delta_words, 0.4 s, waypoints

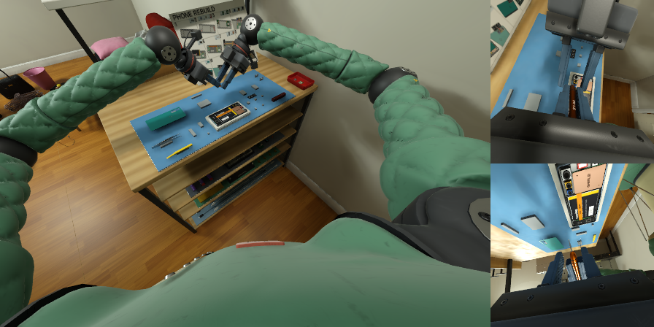R -94 365 621, -58 67 -46, 62 0 -78, 34. L -114 353 605, 53 74 42, 62 0 -78, 12. Base. Camera 506, 0 83 55, 100 0 0

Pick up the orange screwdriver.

R right 50 up 30 away 20 tipaway 0 L up 1 away 1 tipaway 0 close 12 B500500500
